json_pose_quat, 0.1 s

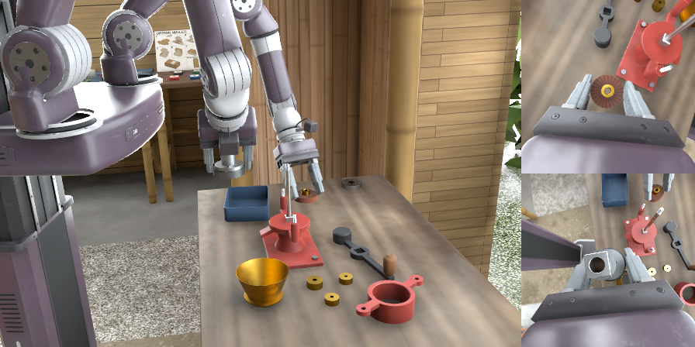R 308 -67 247, -12 56 -82, 98 19 -1, 58. L 449 189 80, 26 -52 -81, -90 -44 0, 57. Base. Camera 453 -956 552, -9 93 -35, 100 8 -5
{"right": {"position": [0.308, -0.067, 0.247], "rotation": [0.233, -0.607, -0.737, -0.186], "gripper": 0.058}, "left": {"position": [0.449, 0.189, 0.080], "rotation": [0.162, 0.810, -0.502, 0.258], "gripper": 0.057}, "base": [0.000, 0.000, 0.000]}

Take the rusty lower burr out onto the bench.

{"right": {"rotation": [0.234, -0.607, -0.737, -0.186], "gripper": 0.047}, "left": {"position": [0.453, 0.204, 0.037], "rotation": [0.156, 0.811, -0.501, 0.259], "gripper": 0.047}}
